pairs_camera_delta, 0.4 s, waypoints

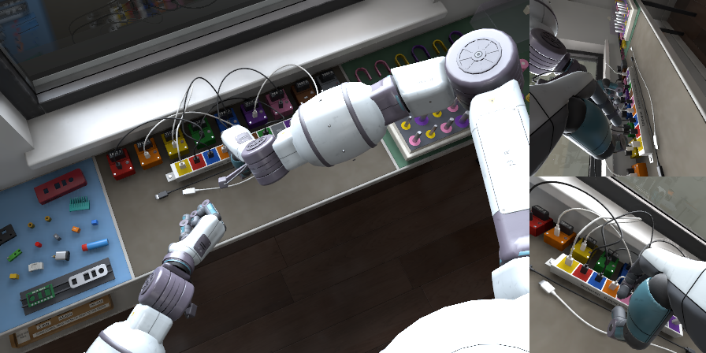R -70 -37 1313, -4 40 92, -39 -85 35, 6, tips 24 38 133, 26 76 135, 8 54 93. L -164 90 1209, -35 -38 86, -80 59 -6, 7, tips 21 -39 153, 23 -78 155, 9 -54 93. Base. Camera 1299, 0 -37 -93

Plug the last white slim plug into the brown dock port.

R: position x=+0 y=+37 z=+56 rotation rx=+0.1 ry=-0.1 rz=+0.1 grip=-3 thumb thumb_x=+0 thumb_y=+2 thumb_z=+0 index index_x=+0 index_y=+1 index_z=+0 middle middle_x=+1 middle_y=+0 middle_z=+0 | L: position x=-44 y=+37 z=-55 rotation rx=+0.0 ry=-2.1 rz=-4.6 grip=+1 thumb thumb_x=+0 thumb_y=+0 thumb_z=+0 index index_x=+0 index_y=-1 index_z=+0 middle middle_x=+0 middle_y=+0 middle_z=+0 | base forward=+0 left=+0 turn_left=+0.0
